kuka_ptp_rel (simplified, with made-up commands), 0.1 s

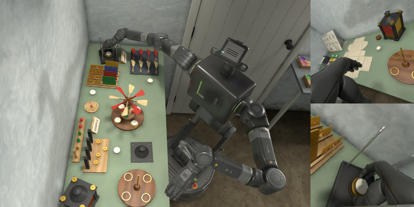R joints 140 121 -133 39 96 -42 -40, 91 -854 33, 0 0 -100, 73 -68 1, 43, tips 15 16 125, 24 74 125, 6 74 125, -10 43 56, -22 42 51. L joints 86 53 -77 116 59 -81 62, 483 203 287, 0 0 -100, -100 0 0, 96, tips 15 12 123, 21 -106 124, 4 -106 125, -13 -107 122, -28 -104 102. Torso joints 363. Base. Camera 933 369 1521, -45 -37 -81, -74 67 10

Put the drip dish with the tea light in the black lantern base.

R: GRIP(44.3)
R: SET_thumb({thumb_x -1.3, thumb_y -1.3, thumb_z 0.1})
R: SET_middle({middle_x 0.3, middle_y 1.3, middle_z -0.1})
